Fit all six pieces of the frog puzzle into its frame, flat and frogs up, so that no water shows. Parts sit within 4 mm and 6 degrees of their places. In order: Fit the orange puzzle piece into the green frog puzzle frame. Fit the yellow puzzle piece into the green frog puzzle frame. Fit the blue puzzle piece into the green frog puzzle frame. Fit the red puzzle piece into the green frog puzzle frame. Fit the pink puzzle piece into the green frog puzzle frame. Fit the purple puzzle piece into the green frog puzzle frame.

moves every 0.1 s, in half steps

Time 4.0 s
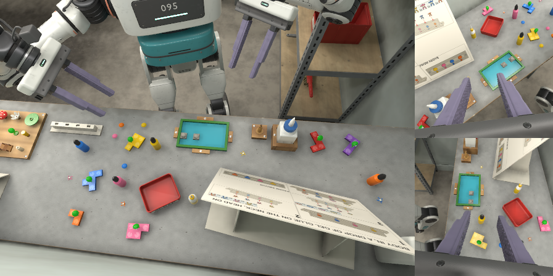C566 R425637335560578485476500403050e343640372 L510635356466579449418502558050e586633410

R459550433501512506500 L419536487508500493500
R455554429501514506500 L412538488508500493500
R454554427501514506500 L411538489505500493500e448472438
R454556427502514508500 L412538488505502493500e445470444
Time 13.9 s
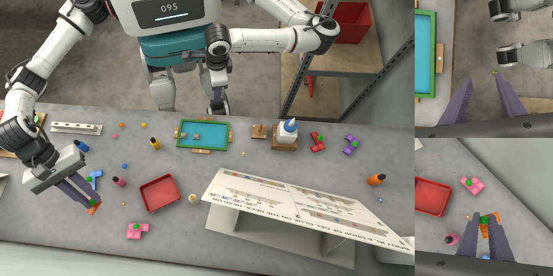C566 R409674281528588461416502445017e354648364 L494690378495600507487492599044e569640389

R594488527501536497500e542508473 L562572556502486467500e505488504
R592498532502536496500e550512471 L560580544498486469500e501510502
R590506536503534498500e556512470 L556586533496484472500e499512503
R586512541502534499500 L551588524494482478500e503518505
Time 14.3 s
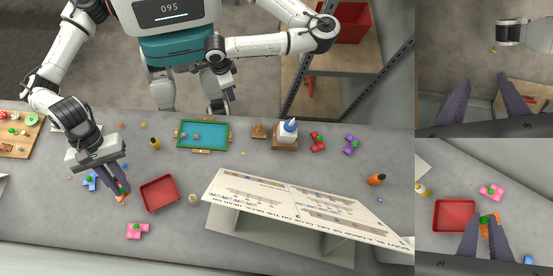C566 R432673289516588455404504473017e365650358 L508711389520598507472499596050e570640390

R582518547502536499500 L550592519492480482500e507536512
R580520555503536498500e562500476 L550594515492478486500e516546523
R577516562504536500500e558476476 L549594513491476492500e522546534
R572514565503536501500e559458475 L548592516491474496500e529540543
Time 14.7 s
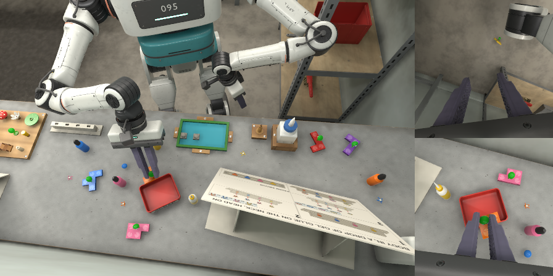C566 R447677300505589454400505497017e379649352 L518729392528596505458507590050e573649394

R571514568503534501500e565452477 L547592517491472501500e534540554
R571514568503534501500e576448479 L545594514494472506500e538540566
R569514569504536502500e586446485 L543596515494470510500e535532570
R569516569504536502500e593444493 L538598515496470514500e532522564
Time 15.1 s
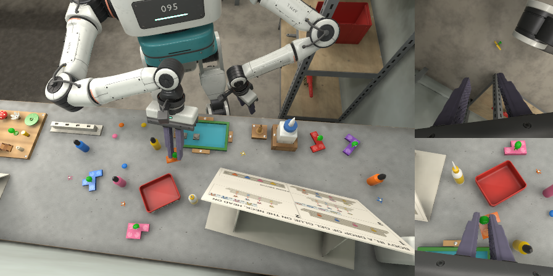C566 R465680317489589456404502527017e396638348 L530753396522597507436509576050e580657408

R569514569504534502500e596446502 L533598513498470517500e526516557
R564512563503532501500e591452510 L528598509498470520500e517516550
R554510554501528502500e582458515 L523600508499470522500
R540508542501520502500e562468515 L517602506498470524500
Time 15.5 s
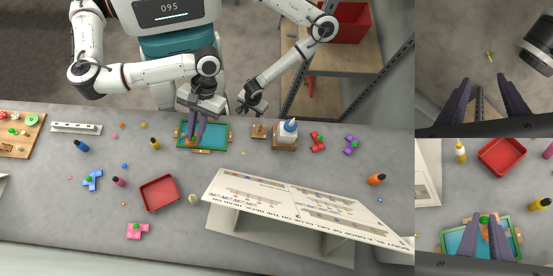C566 R478683330478589460412499548017e416627350 L536776399505599510419498559050e584661418

R528506528502512499500e539474512 L512604505496472525500
R514502513502506499500e520486507 L509602504493474525500
Re508498502 L507602508492476526530
L506600515487476526500
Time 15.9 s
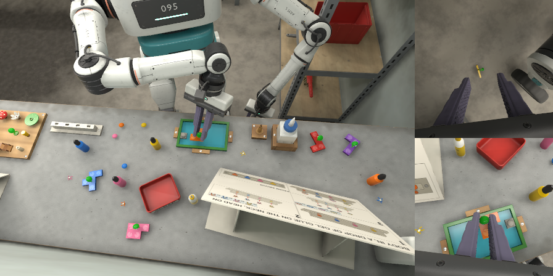C566 R480683333476589462415499552017e422623352 L538799401484599505411484542050e582669423

L507598521482476524500
L512594530479474519500
R500500500 L515586538476474514500
L514566536478480506500
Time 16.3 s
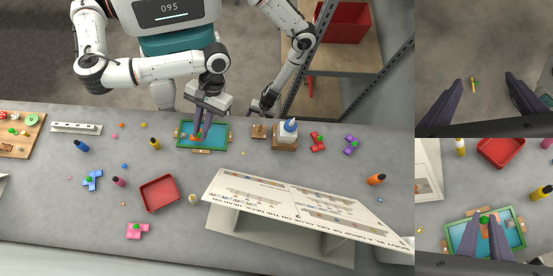C566 R480683333476589462415499552017e422624351 L540819409472595486407477528080e576681428

L513546531481484499500
L517540534485484497500e476540567
L517540538484480493500e468538560
L515542542480476486500e454542573
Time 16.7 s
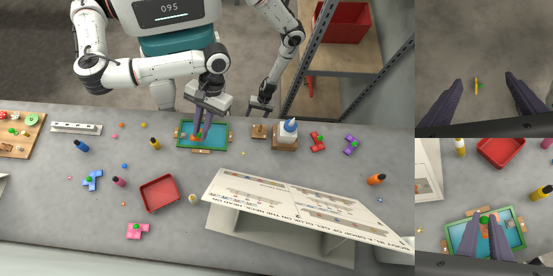C566 R480683333476589462415499552017e422624351 L542827415477593472404482519080e569690443

L520538551482478480500e450540570
L519530545485480481500e452534553
L513520531488484484500
L507512524493488488500
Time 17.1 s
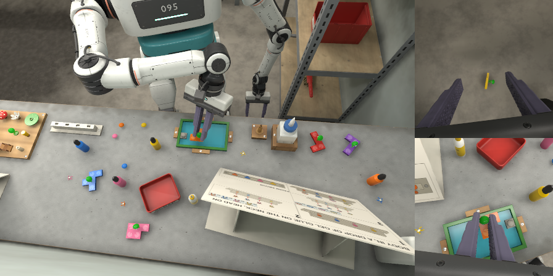C566 R480683333476589462415499552017e422624351 L546834425496591459400498504080e559698455

L504508514496492493500
L500504504
hold
hold
hold
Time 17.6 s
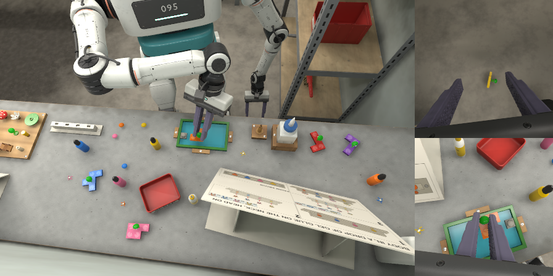C566 R480683333476589462415499552017e422624351 L547835426499591458400500502080e557699457

R502506499499502498500e500496500
R503514501e498490501
R503524501499500498500e501488502
R502532499e501490502
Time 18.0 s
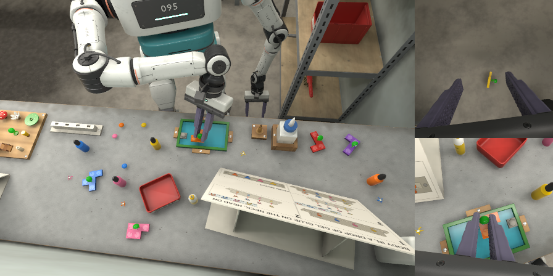C566 R481686333477589462415500553017e422622352 L547835426499591458400500502080e557699456

R500530500e501492502
R500524500e501494502
R500520500
R501518502
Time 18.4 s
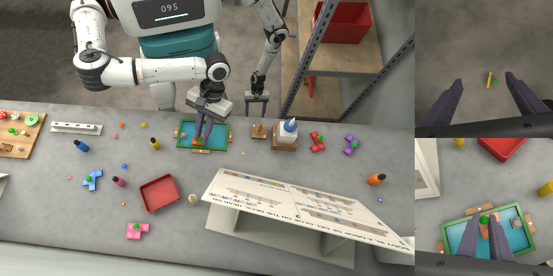C566 R481692332477589462415501552017e422621352 L547835426499591458400500502080e557699456

hold
R500504500
hold
hold
R500502500500500500513
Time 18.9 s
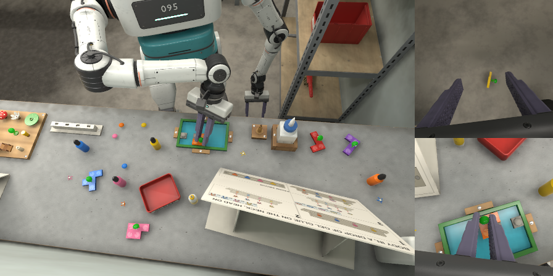C566 R481694333477589462415500552017e422622352 L547835426499591458400500502080e557699457

hold
hold
hold
R500488500 L501498502
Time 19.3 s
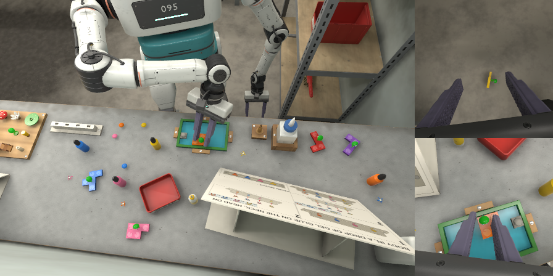C566 R481694333477589462415500552030e422622352 L547835426499591458400500502080e557699456

R500468500 L504498502
R499442498500496500500 L507496505
R499422498498490501500e492442509 L508494507
R494408494497486502520e486424515 L508494507
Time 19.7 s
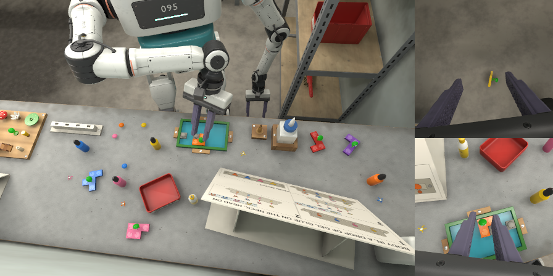C566 R481679332478589460412501548030e421614353 L548834427499591458400500502080e558698457

R486398487495482503500e472426516 L507494508
R477396481495480503500e461424520 L507494508
R470398476497482502500e454432520 L508494507
R468400472497482502500e452448516 L508496507
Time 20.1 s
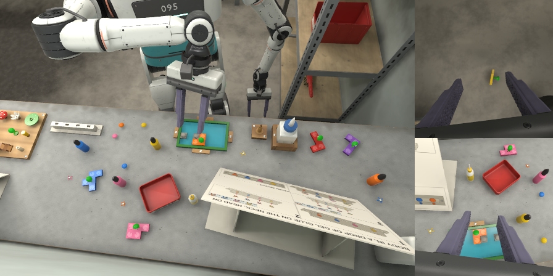C566 R475656328483587454406501535050e413598357 L550832429499591458400500502080e560697458

R468402472495480503500 L505496504
R468400472495480503500 L504498502
R466400473495482503500e455456526
R467406475496484500500e459452533
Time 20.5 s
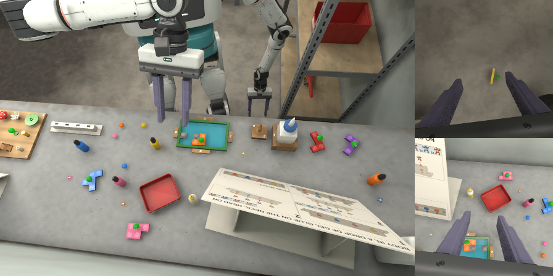C566 R468634322490585448402500520050e402589361 L551832429499591458400500502080e561696458

R474416478496484500500e467464526
R479434480497488502500
R485452486497492502500
R491472492498494501500
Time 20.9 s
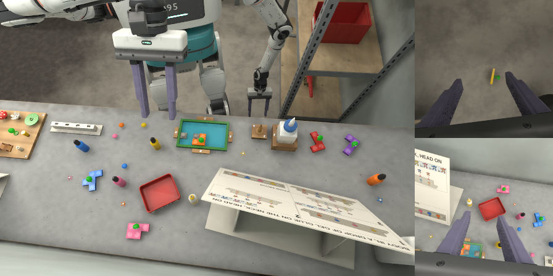C566 R464621318494584446401500512050e396583366 L551832430499591458400500502080e561696458

R495488496
hold
hold
hold
R500504500
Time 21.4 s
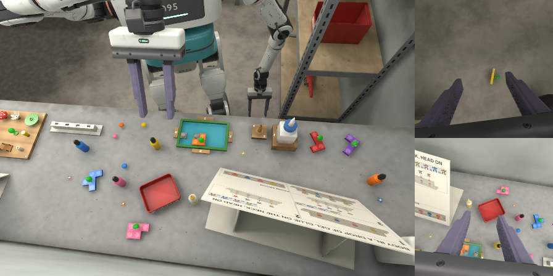C566 R463620318494584446401500511050e396583366 L551832429499591458400500502080e561696458

R500510500e498508501 L500508500e501508502
R500518500e498518501 L500520500e501520502
R500528500e498530501 L500528500e500528500
R500536500e499536498 L500536500e499536498
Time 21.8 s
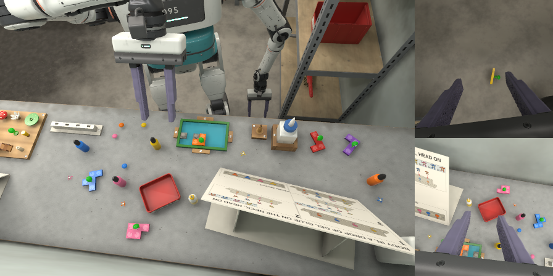C566 R463624318494584446401500511050e396587366 L551836429499591458400500502080e560700458

R500544500e497542499 L500546500e494544497
R500552500e496544498 L500552500e486552496
R500548500e497542499 L500546500e492546498
R500540500e500540500 L503540501e500540500
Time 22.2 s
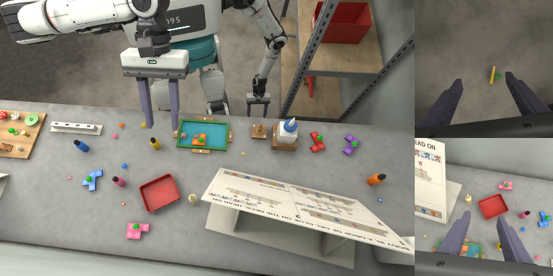C566 R463635318494584446401500511050e395596365 L551847429499591458400500502080e558711457

R501536502e500540500 L500538500e503538501
R501540502e500540500 L500540500e500540500
R500538500e500540500 L500538500e503538501
R500538500e500540500 L500540500e500540500
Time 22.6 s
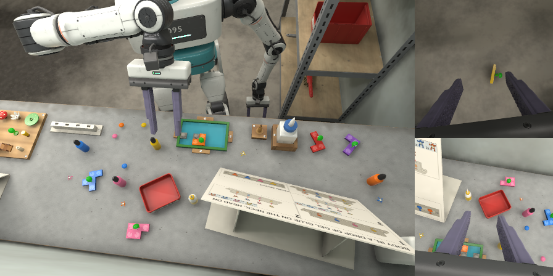C566 R463644318494584446401500511050e395605365 L551855429499591458400500502080e559719457

R500538500e500540500 L501538502e501538502
R500542500e500540500 L500540500e500540500
R500540500e498540501 L500540500e502540499
R500540500e498540501 L500540500e500540500
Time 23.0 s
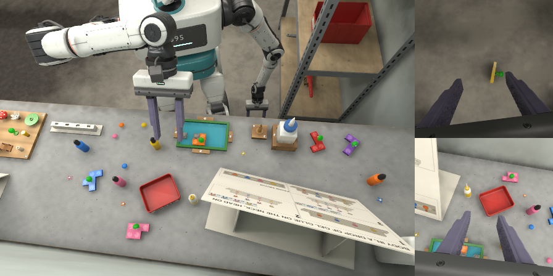C566 R463653318494584446401500511050e395614365 L551864429499591458400500502080e559728457

R500540500e500540500 L500540500e497540499
R500538500e500538500 L500538500e500538500
R500538500e500538500 L500538500e500538500
R500538500e500538500 L501540502e500538500
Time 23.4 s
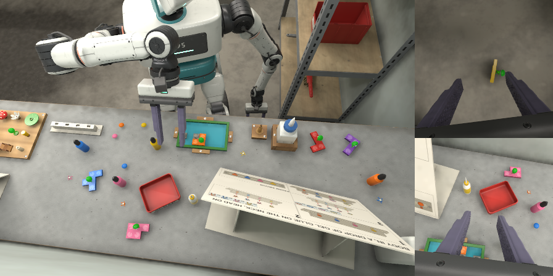C566 R463661318494584446401500511050e395623365 L551873429499591458400500502080e558737457

R500538500e500540500 L500538500e503538501
R500538500e500540500 L499538498e503538501
R500540500e500540500 L500540500e500540500
R500540500e500540500 L500540500e500540500
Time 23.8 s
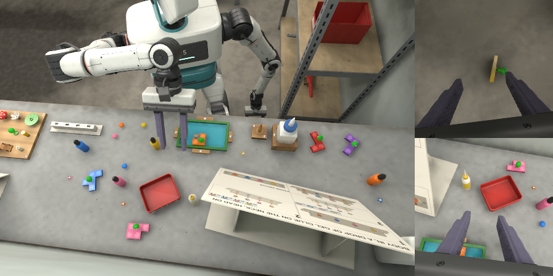C566 R463670318494584446401500511050e395632365 L551882429499591458400500502080e559746457

R500538500e500540500 L500538500e501538502
R500534500e501538502 L500534500e505536501
R500528500e502534503 L501528502e515528505
R500518500e502524503 L502518499e512518505
